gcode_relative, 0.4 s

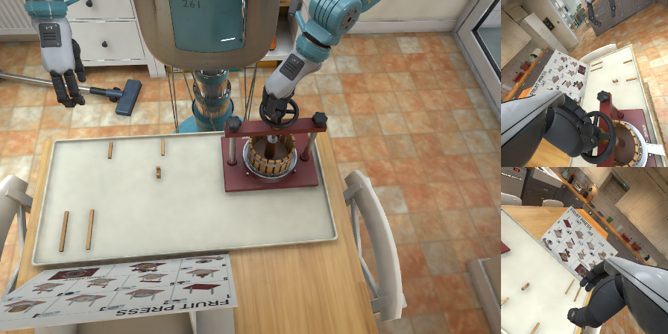R 423 -270 288, 0 0 -100, 100 0 0, 44, tips 15 17 124, 21 76 125, 4 77 125. L 461 135 259, -9 8 -99, -64 76 12, 21, tips 14 -27 124, 21 -62 125, 4 -63 125. Base. Camera 932 -12 860, -47 10 -88, 10 99 6

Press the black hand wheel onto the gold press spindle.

T1 G91 G1 X0.0 Y0.0 Z0.0 A0.0 B0.0 C0.0 S44.4
T2 G91 G1 X0.2 Y-0.4 Z-19.1 A-0.7 B-0.1 C0.0 S5.5
T2 M100 (thumb) 1.6 0.1 -0.9
